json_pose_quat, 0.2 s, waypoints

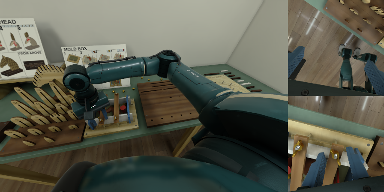R 400 -4 83, 0 0 -100, -13 99 0, 38. L 438 325 298, 0 0 -100, 0 -100 0, 110. Base. Head -31 43. Camera 100 -43 440, 62 -38 -68, -52 -85 0
{"right": {"position": [0.400, -0.004, 0.083], "rotation": [0.000, 0.065, -0.998, -0.001], "gripper": 0.038}, "left": {"position": [0.438, 0.325, 0.298], "rotation": [0.000, -1.000, 0.000, 0.000], "gripper": 0.110}, "base": [0.000, 0.000, 0.000], "head": [-0.549, 0.750]}

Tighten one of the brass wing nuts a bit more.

{"head": [-0.548, 0.750]}
